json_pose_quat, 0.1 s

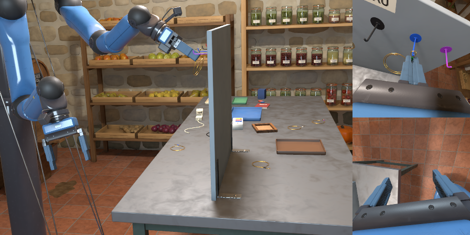R 403 -491 982, 29 -20 -94, -93 -28 -23, 94. L 734 -220 1257, 82 -3 -58, 9 -98 17, 4. Base. Camera 1017 -1584 1394, -24 94 -24, 97 24 -5
{"right": {"position": [0.403, -0.491, 0.982], "rotation": [0.009, -0.780, 0.600, -0.177], "gripper": 0.094}, "left": {"position": [0.734, -0.220, 1.257], "rotation": [0.056, 0.884, 0.077, 0.457], "gripper": 0.004}, "base": [0.000, 0.000, 0.000]}

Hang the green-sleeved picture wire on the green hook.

{"left": {"position": [0.729, -0.219, 1.261], "rotation": [0.044, 0.900, 0.069, 0.429], "gripper": 0.000}}
